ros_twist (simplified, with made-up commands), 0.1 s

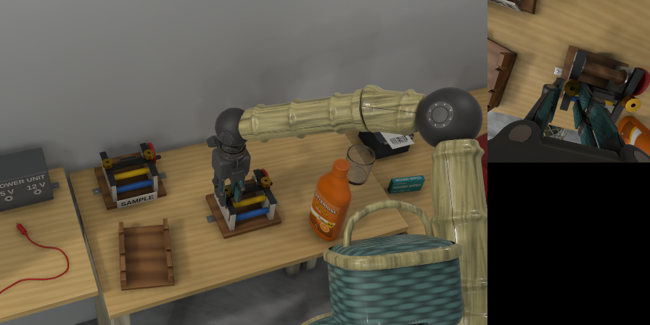R 666 223 114, 0 0 -100, 40 -92 0, 29. Camera -386 256 1356, 68 -4 -73, 3 -100 8

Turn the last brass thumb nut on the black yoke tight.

twist: {linear: {x: 0.013, y: -0.040, z: 0.000}, angular: {x: 0.00, y: 0.00, z: 0.00}}
gripper: {position: 0.028}
